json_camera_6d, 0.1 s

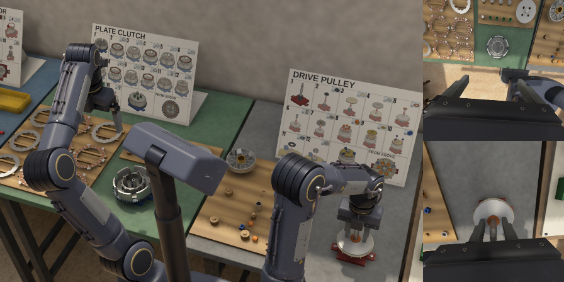R 401 261 1639, 6 72 69, 92 23 -31, 37. L -307 -48 1623, 6 72 69, 93 22 -30, 110. Base. Camera 1432, -6 -72 -70
{"right": {"position": [0.401, 0.261, 1.639], "rotation": [0.384, -0.658, 0.648, 0.922, 0.227, -0.315], "gripper": 0.037}, "left": {"position": [-0.307, -0.048, 1.623], "rotation": [0.368, -0.662, 0.653, 0.928, 0.216, -0.303], "gripper": 0.110}, "base": [0.000, 0.000, 0.000]}

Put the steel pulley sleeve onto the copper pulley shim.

{"right": {"position": [0.399, 0.239, 1.619], "rotation": [0.383, -0.659, 0.647, 0.922, 0.227, -0.315], "gripper": 0.037}, "left": {"position": [-0.307, -0.048, 1.623], "rotation": [0.368, -0.663, 0.652, 0.928, 0.217, -0.303], "gripper": 0.110}, "base": [0.000, 0.000, 0.000]}
